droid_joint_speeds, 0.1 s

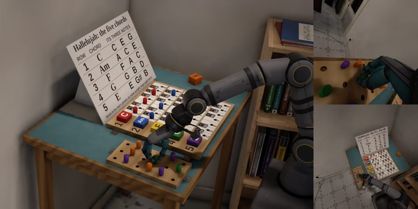R joints 6 16 37 104 -7 26 -5, 480 250 40, 0 0 -100, 79 61 1, 12, tips 13 27 105, 20 50 106, 6 52 105. Torso joints 349. Base. Camera 45 1283 918, 34 -78 -52, -90 -43 7

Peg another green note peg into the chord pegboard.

[0.00, 0.00, 0.00, 0.00, 0.00, 0.00, 0.00, 1.00, 0.010, 0.044, -0.009, -0.010, -0.026, 0.000, 0.001, -0.022, -0.008, 0.000, 0.000, 0.000, 0.00]
